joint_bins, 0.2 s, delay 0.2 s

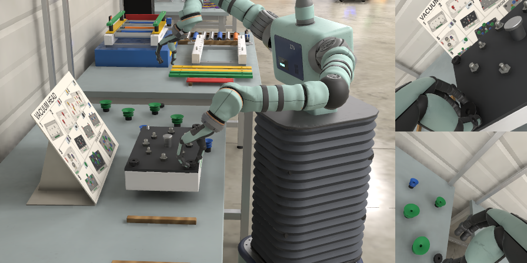R joints 125 80 -108 125 -138 108 -97, 471 -286 219, 0 -1 -100, 64 -77 0, 38, tips 12 14 104, 20 64 106, 6 65 105. L joints 66 72 -52 73 100 -62 21, 639 406 120, 1 0 -100, -98 19 0, 18, tips 22 -24 104, 22 -58 106, 3 -52 104. Torso joints 217. Base. Camera 1134 1682 750, -35 -86 -37, -93 37 0

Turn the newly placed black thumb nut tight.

128 128 128 128 128 128 128 120 128 128 128 128 128 128 128 128 128 137 132 110 148 82 118 230 13 130 129 129 128 128 128 128 127 128 128 128 128 128
